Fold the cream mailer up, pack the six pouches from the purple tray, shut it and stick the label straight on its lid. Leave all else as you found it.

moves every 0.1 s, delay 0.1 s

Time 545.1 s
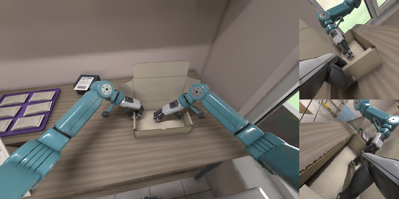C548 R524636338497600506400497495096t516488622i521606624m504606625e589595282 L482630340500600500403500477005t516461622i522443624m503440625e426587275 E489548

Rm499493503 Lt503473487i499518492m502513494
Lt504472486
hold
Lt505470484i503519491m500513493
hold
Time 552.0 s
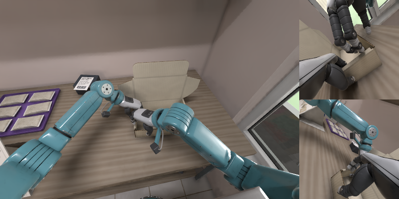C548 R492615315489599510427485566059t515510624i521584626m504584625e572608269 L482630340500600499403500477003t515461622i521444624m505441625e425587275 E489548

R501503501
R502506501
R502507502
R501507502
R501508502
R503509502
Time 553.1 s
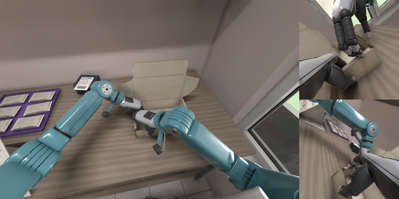C548 R493619317486598512426482565062t515510624i522588625m504584625e575609267 L482630340501600500403500477003t516461622i521444624m503441625e426587275 E489548

R503509501i498493501
Ri497492501 Lt507474487i499516492m502512493
Lt507480492i499512495m502510495
Ri497491500 Lt506485495i500509497m502508496
Ri498490500 Lt506488496i500507498
Lt505490497i500505498m501507497
Ri498489500 Lt505492497i500505498m500506497
Lt504493498i500504499
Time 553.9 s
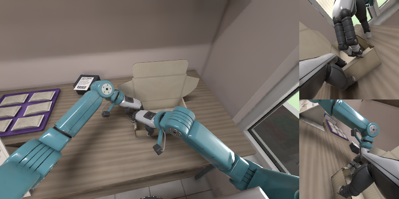C548 R493619317486598512426481565061t515509624i522587625m504584625e575609267 L482630340501600500403500477005t516462623i521443624m504441625e426587275 E489548

Ri497488500 Lm500506498
Lt503493498i500503499m500505498
Ri497487500 Lt503494498
hold
Ri498486500
Rm501501500
R504509501i498485500 Lm501505498
R503505501 Li500502499
R502501501i498485500m501502500 Lt502495498
R501497500498500497500i498485499
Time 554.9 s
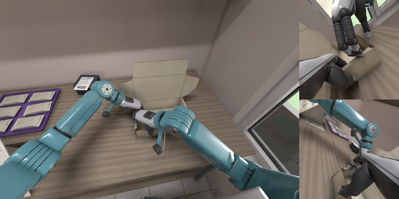C548 R493618317486598512426482565059t515509624i521584626m504582625e575609267 L482630340500600499403500477006t517462623i522442625m504441625e426587275 E489548

R500495499 Lt501494498i499504499m500505498
R500493499i498490499m501505501
R502495500i499495499
R502497500500499500500i500505500m499500500
R501499500i502511501
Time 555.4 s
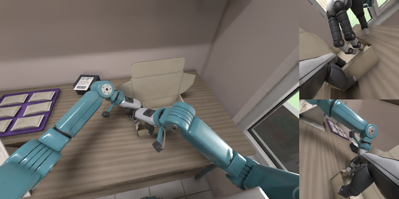C548 R493615317488599510426484565055t515509624i519572625m505586626e573608269 L482631339500600499403500477005t518462623i521442625m504442625e425587275 E489548

R500500500500500500500i502511501m499498500 Lt500495499i500503499
Rm500499500 Lt500494499i500504499
Rt500498500i501504500m500501500
R500498500t500497500i500504500m500503500 Lt499493498
R500496500
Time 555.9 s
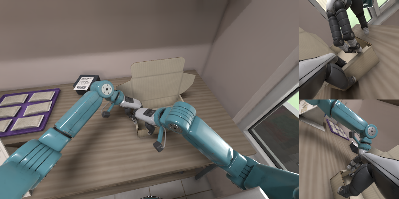C548 R493615317488599510426484565060t515509625i521584626m504585625e574608269 L482630340500600499403500477005t518462623i521442625m504442625e425587275 E489548

R500497501
L500501500
hold
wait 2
R504502500500497500500
R508504501500494500500
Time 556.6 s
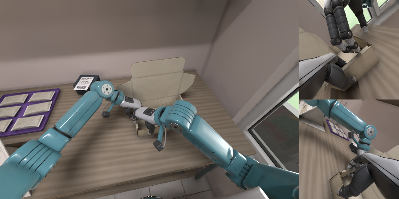C548 R494614317488599510426484565065t515507625i521587626m504587625e573608270 L482630339500600499403500477005t517462623i521442625m504442625e425588275 E489548

R508506501500495500500
R504507501
R501508501
R501508502
R502508502
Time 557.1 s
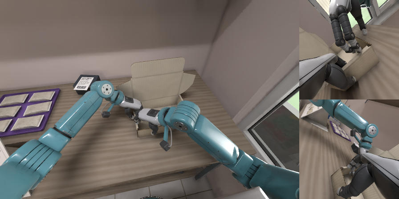C548 R496617317487599510422484560065t515507625i521587626m504587625e578607269 L482630339500600499403500477005t517462623i521442625m504442625e425588275 E489548

R502511503499500499500 Lt499494498m500504499
R502514503 Lt499496499i500503499m500503499
R503516503i500501500
hold
R502514503i499501500
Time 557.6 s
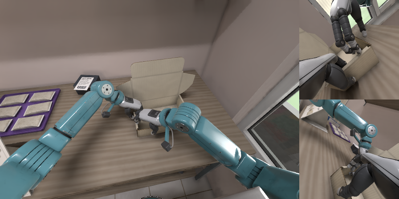C548 R496618318484598511422481559065t515507625i522587625m504587625e580607268 L482631340500600500403500477006t516462623i521442625m504441625e425588275 E489548

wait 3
Ri498499501
hold
hold
R501508502i498498501
R500503501
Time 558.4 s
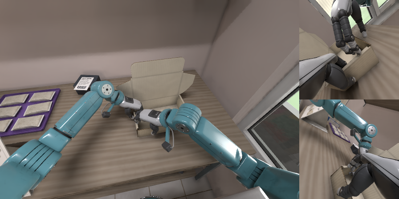C548 R496618318483598512422480559066t515507625i521589625m504587625e580607267 L482631340500600500403500477006t516463624i522442625m504441625e425588275 E489548

R499499500
R499494499
R500488499i499497500
R500485499i501499500
R500490500i501501500
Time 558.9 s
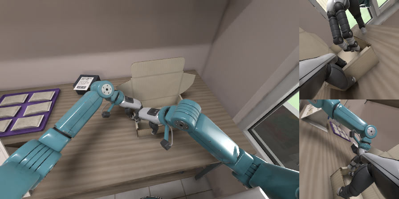C548 R496614317487599510422484560065t515507624i520586626m504587625e578607270 L482631339500600499403500477006t516463624i522442625m504442625e425588275 E489548

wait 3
Lt500497499i500501500m500502500
Lt500499500i500500501m500501500
Lt500501500i500499500m500499500
Lt500502500i500498500m500498500
Lt500502500m500497500
Lt500503500i500497500m500497500
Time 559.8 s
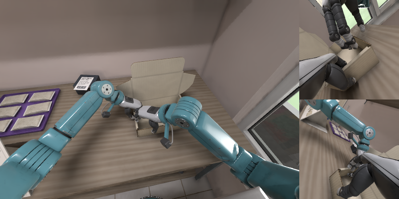C548 R496613317487599509422484560066t515507625i521587626m504587625e577606271 L482631339500600499403500477010t516465624i522440625m503440626e425588275 E489548

Lt500507500i500494500m500494500
Lt500507501i500494500
hold
Lt500503500m501498500
hold
hold
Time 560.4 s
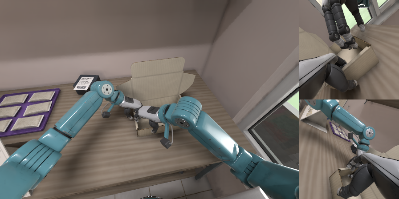C548 R496613317487599509422484560066t515507625i521587626m504587625e577606271 L482631339500600499403500477024t515473624i522433625m504433626e425588275 E489548

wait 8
L499499499
hold
hold
hold
R515487504t500494500i501506500m500506500 Lt500506500i499494500m500495500
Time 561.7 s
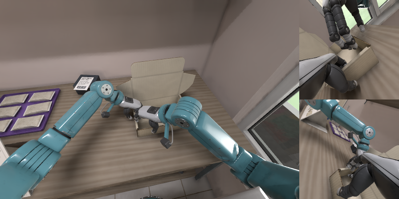C548 R496613317487599509422484560066t515507624i521587626m504587625e577606271 L482630339500600499403500477025t515473624i522433625m504433626e425588274 E489548

R531476508e519490508 Lt500511500i499488500m500489500
R541479512e528488504 Lt500511500i500489500m500489500
R545488513499500499500i500501499e534486498 L501498500i500493500
R547493514e537485494 L500485500
R548495514e537484490 L500472500
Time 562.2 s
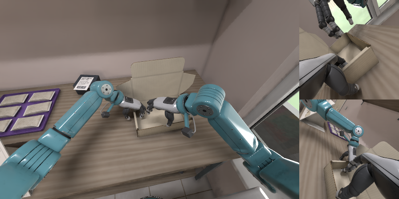C548 R512605321488599509422485560077t515501625i521593626m504593625e589601272 L482630339500600499403500477047t515484624i521422625m504421626e425588274 E489548

R548497510e536484485 L500465500
R548497505500501499500e535483480 L499463500
R549498498500502499500e534483473 L494463496500499500500
R548498493500503499500e531484467 L488462491500498499500
R547498487500504499500e526486462 L479465483500496499500
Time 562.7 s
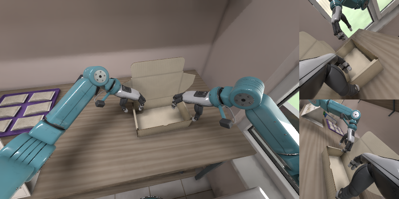C548 R539603325488599509422485561077t515501625i521593625m504593625e608592262 L481612339500600500403500476049t515485624i521421625m504421626e422583277 E489548

R546498483499504499500e520489458 L470468476500493498500
R545499480499504499500e513494455 L465472472501492498500
R544499479500505499500e505499454 L464473471501492498500
R544500478500505499500e498501455 L464473471500492498500
R544500477499505500500e494502458 L464472471500492497500
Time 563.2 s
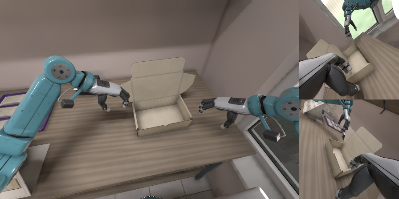C548 R563601316490599510427485567077t515501625i521593625m504593625e617588239 L466595327504600502407504464049t515485624i521421625m504421626e405583269 E489548

R545500477499505500500 L464472471500492497500
R542500479499504499500 L464473471500492498500
R526501487499503499500 L464473472500492498500
R509501495 L464472472500492498500
L464472472500492498500
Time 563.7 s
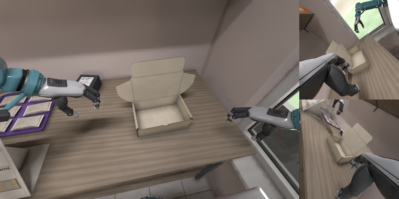C548 R584601305490599511432485572077t515501625i521593625m504593625e613588221 L446580311508600505413509451049t515485624i521421625m504421626e389580256 E489548

L464472471500492498500
L464472471500492498500
L467474473500493498500
L479484484500496498500
L492495495
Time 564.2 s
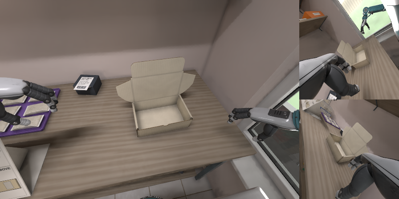C548 R584601305491599510433486572077t515501625i521593625m504593625e613588221 L428565296510599508422513439049t515485624i521421625m504421626e376572240 E489548

hold
hold
B500501501
B500507509
B501517523
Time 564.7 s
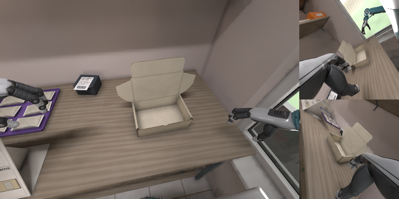C548 R584601305491599510433486573077t515501625i521593625m504593625e613588221 L426563295511599508423514438049t515485624i521421625m504421626e375571238 E489548

B502529539
B502540552
B502547561
L499500499 B502551566
B502551567
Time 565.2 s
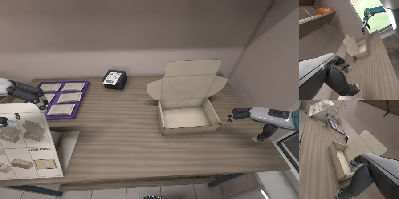C548 R584601304491599510433486573077t515501625i521593625m504593625e613588221 L426563295511599508423514438049t515485624i521421625m504421626e375571238 E489548

B502547564
B502541556
B501533544
B501522529
B501510513
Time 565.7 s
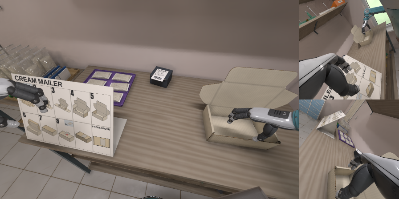C548 R584601304491599510433487573077t515501625i521593625m504593625e614588221 L426564295512599508423514438049t515485624i521421625m504421626e375571238 E489548

B503504508
B507507517
B513515532
B519524546
B523530557
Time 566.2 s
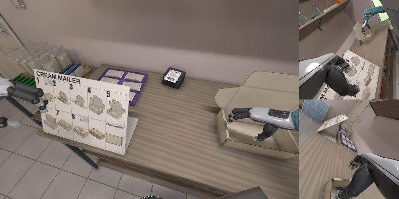C548 R584601305490599510433486572077t515501625i521593625m504593625e612588221 L426563295511599508423513438049t515485624i521421625m504421626e374571238 E489548

B526533565
B527535569
B527536569
B527534567
B525531562
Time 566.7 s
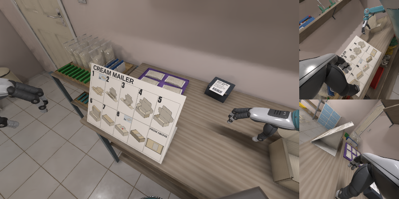C548 R584601304491599510433486573077t515501625i521593625m504593625e613588221 L426563295511599508423514438049t515485624i521421625m504421626e375571238 E489548

B521527553
B516521541
B511513528
B505506514
hold
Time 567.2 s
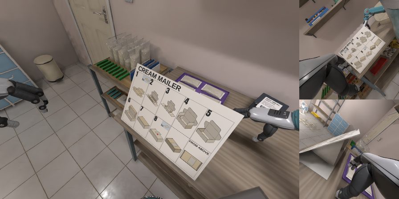C548 R584601304491599510433487573077t515501625i521593625m504593625e614588221 L426564295512599508423514438049t515485624i521421625m504421626e376571238 E489548

hold
hold
hold
hold
E489498
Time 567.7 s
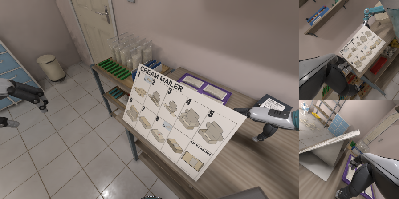C548 R584601304491599510433486573077t515501625i521593625m504593625e613588221 L426563295511599508423514438049t515485624i521421625m504421626e375571238 E489548

E464494
E430489
E399484
E378481
E372481
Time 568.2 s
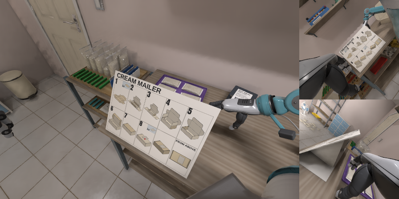C546 R563602323488599508417486554077t515501625i521593625m504593625e612589249 L412564274509599510441514421049t515485624i521421625m504421626e377572206 E474545

E381482
E404486
E439491
hold
hold
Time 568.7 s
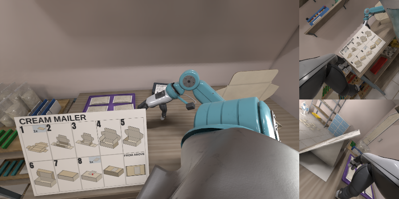C541 R500604341486599500401486498077t515501625i521593625m504593625e582591308 L402566217502599514495514401049t515485624i521421625m504421626e411574141 E440540

hold
hold
hold
hold
R490505518496506500500
R481511537492513501500
